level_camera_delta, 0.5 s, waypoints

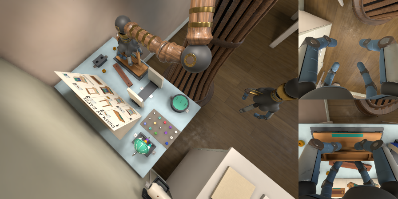R -134 849 572, 0 100 0, 6 0 -100, 61, tips 0 -39 178, 38 -1 179, 1 42 178, -40 0 178. L 577 806 213, 0 100 0, -42 0 91, 90, tips 0 55 179, 55 0 179, 0 -55 179, -54 0 179. Base. Camera 1740, -1 95 30, 100 1 0

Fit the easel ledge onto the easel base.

R500511500500500500485t500503499i495503498m503495499r505497499 L500500500500500500500t500500500i500500500m500500500r500500500 B500500500
